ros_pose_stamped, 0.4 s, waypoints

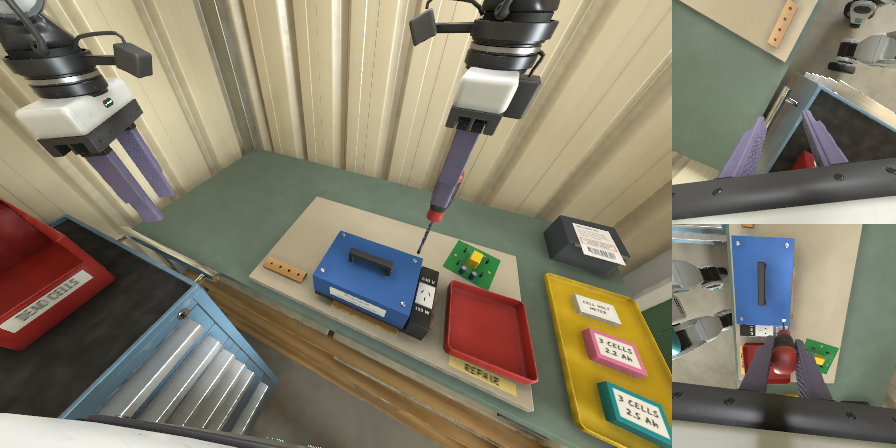R 457 -118 283, 0 -1 -100, 92 -39 0, 29. L 400 350 257, 1 0 -100, -94 -34 0, 54. Base. Head 8 45. Camera 151 11 498, 70 10 -71, 14 -99 0
right_pose: {position: {x: 0.4575, y: -0.1180, z: 0.2828}, orientation: {x: 0.835, y: 0.550, z: -0.002, w: 0.002}}
right_gripper: {position: 0.0286}
left_pose: {position: {x: 0.4002, y: 0.3500, z: 0.2566}, orientation: {x: 0.820, y: -0.573, z: 0.004, w: 0.000}}
left_gripper: {position: 0.0535}
base: {forward: 0.0000, left: 0.0000, turn_left: 0.000}
head: {pan: 0.138, tilt: 0.787}

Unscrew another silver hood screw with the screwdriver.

right_pose: {position: {x: 0.4574, y: -0.1185, z: 0.2702}, orientation: {x: 0.835, y: 0.550, z: 0.000, w: -0.001}}
right_gripper: {position: 0.0000}
left_pose: {position: {x: 0.4004, y: 0.3500, z: 0.2568}, orientation: {x: 0.820, y: -0.573, z: 0.004, w: 0.000}}
base: {forward: 0.0001, left: 0.0000, turn_left: 0.000}
